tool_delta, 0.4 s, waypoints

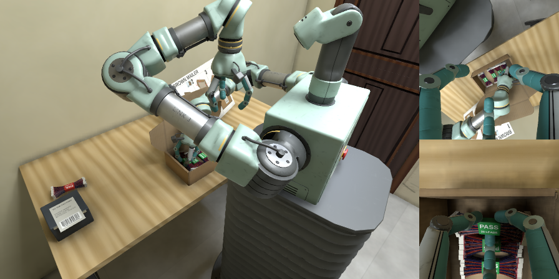R -95 725 771, -26 94 -23, -21 18 96, 29, tips 0 -20 145, 18 8 144, -23 15 147. L 53 358 629, 0 100 0, -75 0 -66, 69, tips 0 43 146, 37 -21 146, -37 -21 146. Base. Camera 773, 1 62 79, 100 -1 0

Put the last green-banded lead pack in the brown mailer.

R498503516500501500485t500504499i494500498m514492494 L501500500500500500501t500500500i500499500m500500500 B500500500
